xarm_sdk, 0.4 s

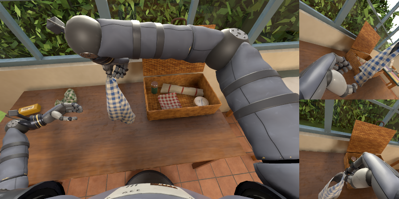R 477 149 448, 9 27 -96, 93 -37 -1, 0, tips 16 41 125, 23 51 126, 4 47 126, -12 47 122, -28 49 109. L 424 366 240, -6 -96 -26, -100 6 0, 41, tips 15 -19 124, 21 -75 126, 4 -74 125, -13 -74 122, -28 -76 109. Base. Head 0 52. Camera 125 0 734, 62 0 -79, 0 -100 0
right.set_servo_cartesian([477.1, 148.5, 448.5, -179.3, -16.4, 68.1])
right.set_gripper_position(0)
right.move_thumb(16.1, 40.7, 124.6)
right.move_index(22.7, 50.6, 125.8)
right.move_middle(4.0, 47.4, 125.5)
right.move_ring(-12.3, 47.4, 121.9)
right.move_little(-27.7, 49.3, 109.2)
left.set_servo_cartesian([423.6, 366.3, 239.7, 179.6, -75.0, -93.2])
left.set_gripper_position(359)
left.move_thumb(15.0, -19.0, 124.5)
left.move_index(20.7, -74.8, 125.8)
left.move_middle(3.8, -74.4, 125.1)
left.move_ring(-12.5, -74.5, 121.9)
left.move_little(-27.9, -76.4, 109.1)
base.move(0.0, 0.0, 0.0)
head.move(0.1, 52.0)

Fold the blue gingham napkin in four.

right.set_servo_cartesian([479.4, 142.1, 439.5, -180.1, -10.8, 62.0])
right.move_thumb(16.8, 60.1, 117.5)
right.move_index(20.3, 39.2, 121.6)
right.move_middle(4.6, 42.2, 122.9)
right.move_ring(-12.3, 47.3, 121.9)
left.set_servo_cartesian([423.7, 366.2, 240.4, 180.3, -74.9, -94.0])
left.set_gripper_position(361)
left.move_thumb(14.9, -19.1, 124.1)
left.move_index(20.7, -74.9, 126.0)
left.move_ring(-12.9, -75.0, 122.3)
left.move_little(-27.8, -76.5, 109.1)
